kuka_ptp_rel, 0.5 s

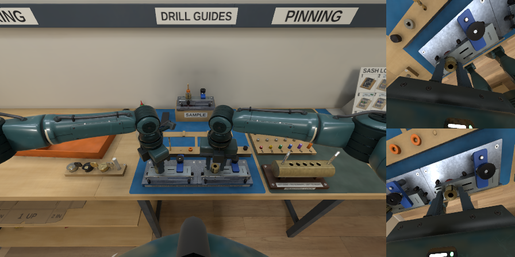R joints 79 27 -94 96 79 -82 -105, 447 -77 76, 0 0 -100, -7 -100 0, 37. L joints 80 34 -96 100 80 -80 -163, 446 122 77, 0 0 -100, -77 -64 0, 28. Torso joints 461. Base. Head 0 41. Camera 113 0 547, 75 0 -66, 0 -100 0

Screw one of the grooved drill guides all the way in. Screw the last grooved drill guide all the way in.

R: PTP_REL {A1 1.12, A2 -0.16, A3 -1.50, A4 0.01, A5 0.77, A6 1.05, A7 -25.92}
R: GRIP(20.1)
L: GRIP(18.0)
